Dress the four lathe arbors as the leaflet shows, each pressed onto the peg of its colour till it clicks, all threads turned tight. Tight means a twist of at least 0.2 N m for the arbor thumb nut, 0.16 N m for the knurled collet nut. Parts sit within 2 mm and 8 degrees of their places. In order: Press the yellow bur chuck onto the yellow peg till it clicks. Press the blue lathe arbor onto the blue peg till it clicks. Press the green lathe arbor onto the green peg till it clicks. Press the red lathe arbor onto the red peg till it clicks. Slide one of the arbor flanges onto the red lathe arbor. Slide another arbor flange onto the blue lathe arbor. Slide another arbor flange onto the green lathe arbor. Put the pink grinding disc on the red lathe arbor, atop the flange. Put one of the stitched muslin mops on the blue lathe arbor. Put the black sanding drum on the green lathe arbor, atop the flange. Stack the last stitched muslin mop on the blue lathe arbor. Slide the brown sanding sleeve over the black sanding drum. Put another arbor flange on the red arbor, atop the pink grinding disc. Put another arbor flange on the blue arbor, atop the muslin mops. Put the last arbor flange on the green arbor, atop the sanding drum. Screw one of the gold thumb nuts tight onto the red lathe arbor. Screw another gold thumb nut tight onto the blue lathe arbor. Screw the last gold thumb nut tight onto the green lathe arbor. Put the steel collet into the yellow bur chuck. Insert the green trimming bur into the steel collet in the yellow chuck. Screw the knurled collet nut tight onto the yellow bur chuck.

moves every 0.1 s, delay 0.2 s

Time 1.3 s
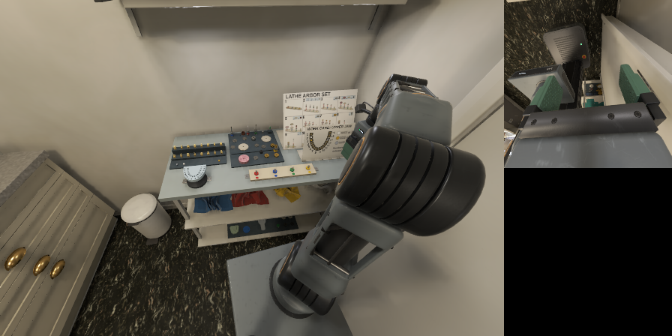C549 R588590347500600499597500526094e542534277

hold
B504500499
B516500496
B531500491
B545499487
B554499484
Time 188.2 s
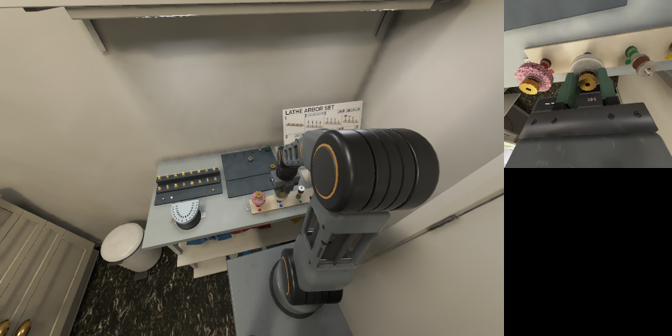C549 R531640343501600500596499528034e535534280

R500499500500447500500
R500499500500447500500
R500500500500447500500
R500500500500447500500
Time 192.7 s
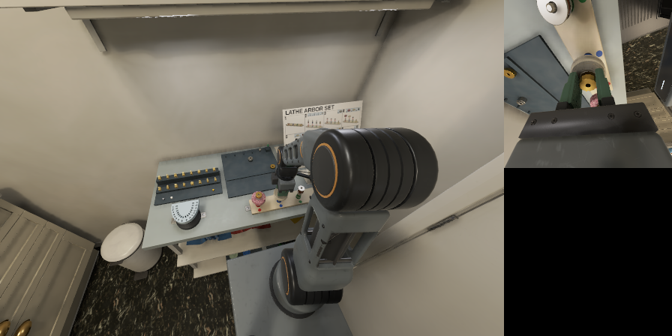C549 R531640343500600500496500400025e535534281

R500500500500556500500
R500500500500557500500
R500500500500553500510
R500500500500533500508
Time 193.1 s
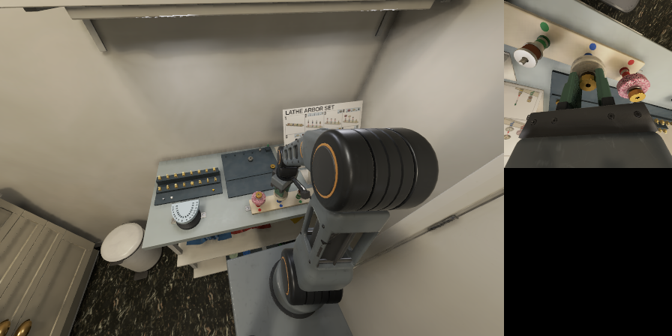C549 R531640343501600500423500436025e535534280

R500500500500513500500
hold
hold
hold
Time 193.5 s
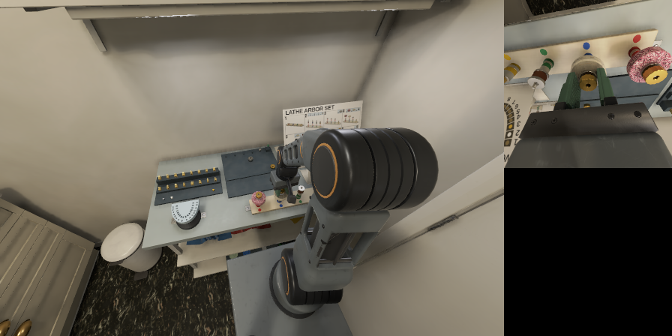C549 R531640343501600500404501472034e535534281

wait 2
R500500500500476500500
R500500500500453500500
R500500500500444500500
R500500500500444500500
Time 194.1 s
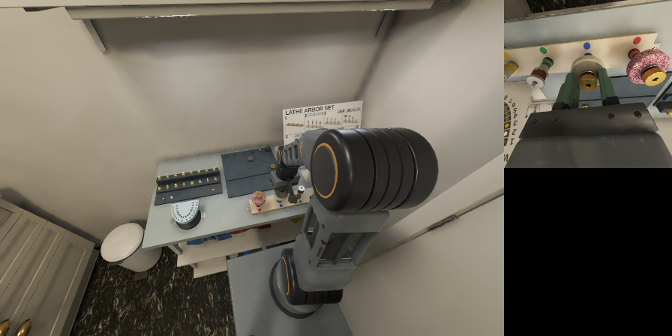C549 R531640343501600500408501460033e535534281

R500500500500444500500
R500499500500443500500
R500499500500443500500
R500500500500444500500
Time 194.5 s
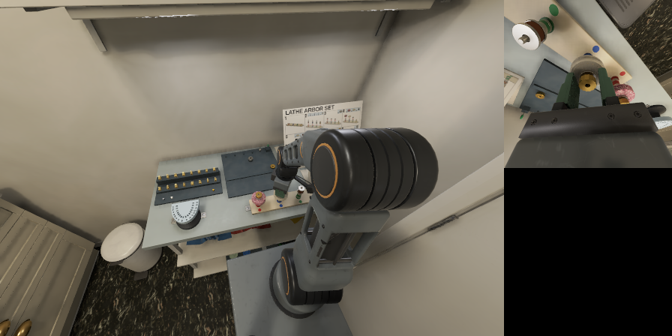C549 R531640343501600500468500405033e535534281

R500500500500444500500
R500500500500443500500
R500500500500443500500
R500500500500443499500
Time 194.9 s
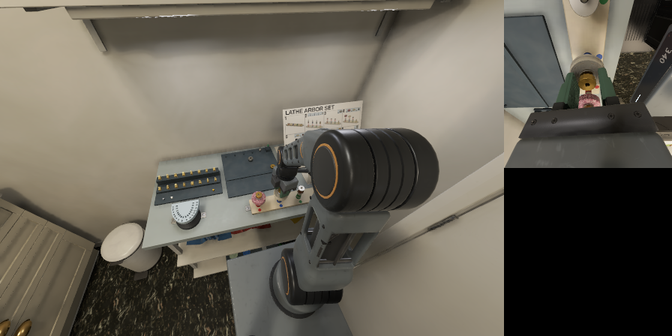C549 R531640343500600500549500413033e535534280

R500500500500444499500
R500500500500444500500
R500500500499444500500
R500500500500444500500
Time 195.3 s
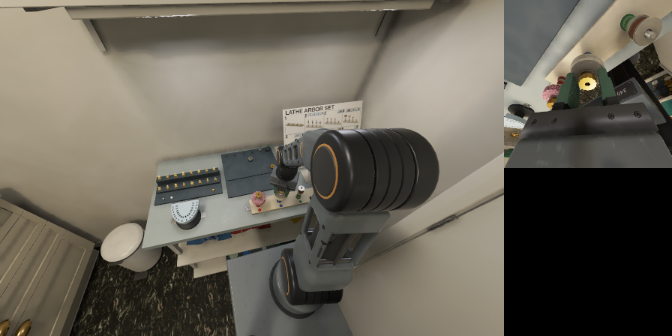C549 R531640343501600500597499478033e535534280

R500500501500443500500
R500499500500443500500
R500499500500443500500
R500500500500444500500
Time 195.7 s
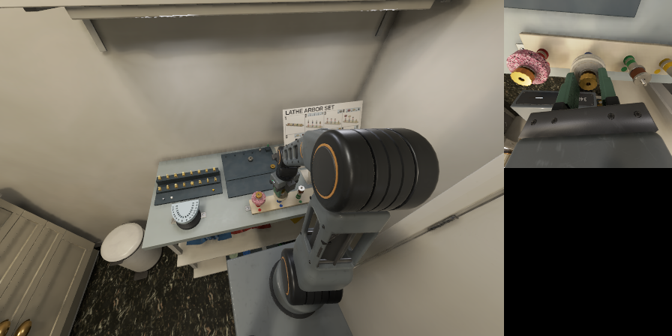C549 R531640343500600500582500557033e535534280

R501500500500444499500
R500500500500443499500
R500500500500443500500
R500500500500444500500
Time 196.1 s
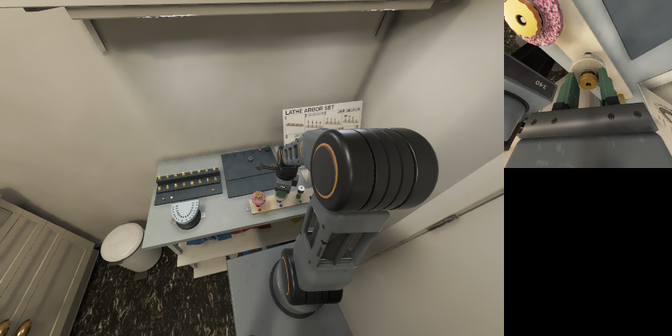C549 R531640343500600500523500597033e535534280

R500500500500443500500
R500500500500443500500
R500500500500444500500
R500500500500448500500
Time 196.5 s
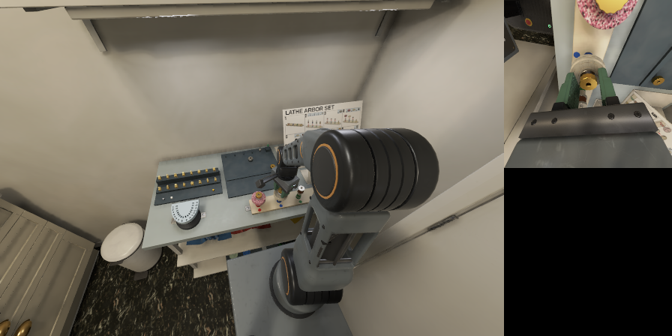C549 R531640343501600500434500576033e535534280

R500499500500467500500
R500499500500487500500
hold
R500500500500500500466
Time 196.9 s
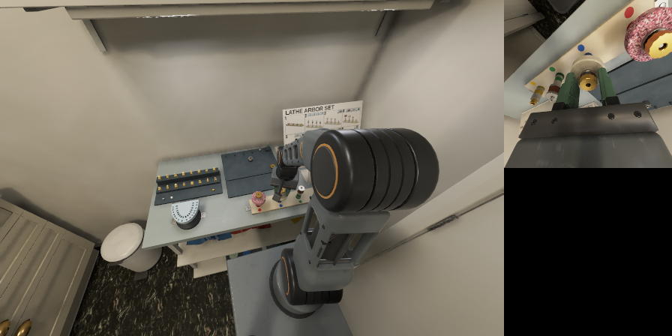C549 R531640343501600500401501516033e535534280

hold
hold
hold
R500500500500504500500
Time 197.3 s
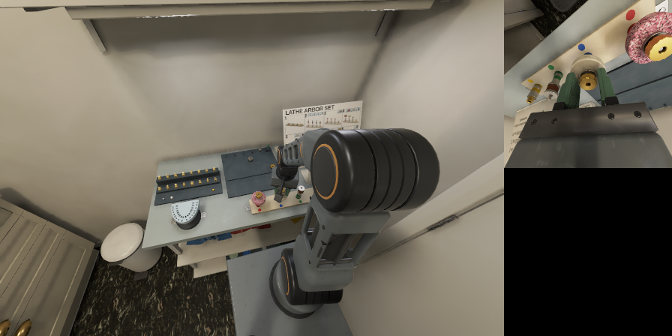C549 R531640343501600500401501514027e535534280

R500500500500524500500
R500501500500545500500
R500501500500555500500
R501501500500556500500
